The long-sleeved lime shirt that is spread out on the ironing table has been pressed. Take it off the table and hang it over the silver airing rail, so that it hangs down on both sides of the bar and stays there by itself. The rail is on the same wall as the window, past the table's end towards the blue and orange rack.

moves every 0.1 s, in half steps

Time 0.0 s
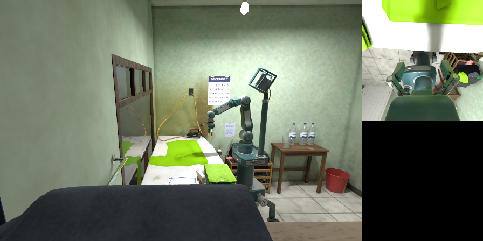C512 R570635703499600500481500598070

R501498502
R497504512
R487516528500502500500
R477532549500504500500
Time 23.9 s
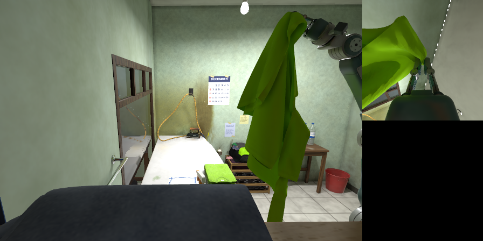C512 R589452411411454499545412483004

R503496501
hold
hold
hold
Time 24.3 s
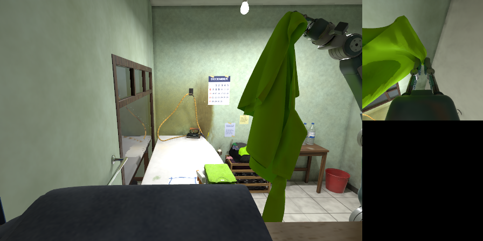C512 R589452411411454499545412482004

hold
hold
hold
hold
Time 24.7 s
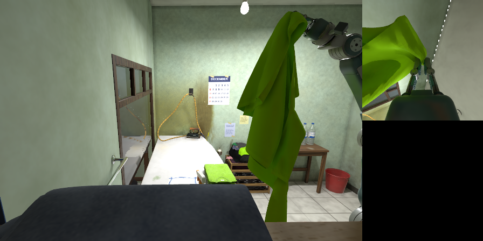C512 R589452411411454499545412482004

hold
hold
hold
hold
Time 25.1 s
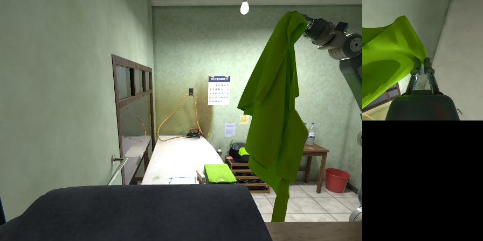C512 R589452411411454499545412482004

hold
hold
hold
hold
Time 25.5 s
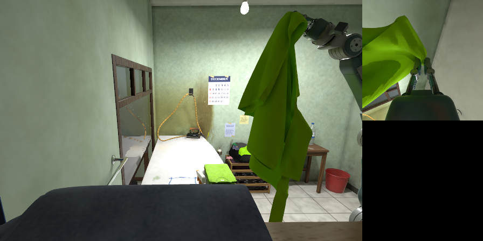C512 R589452411411454499545412482004

hold
hold
hold
hold
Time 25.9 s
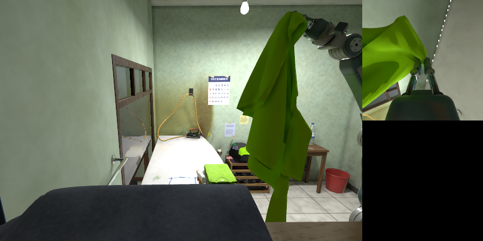C512 R589452411411454499545412482004

hold
hold
hold
hold
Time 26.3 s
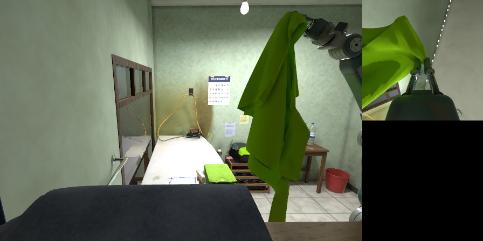C512 R589452411411454499545412482004

hold
hold
hold
hold
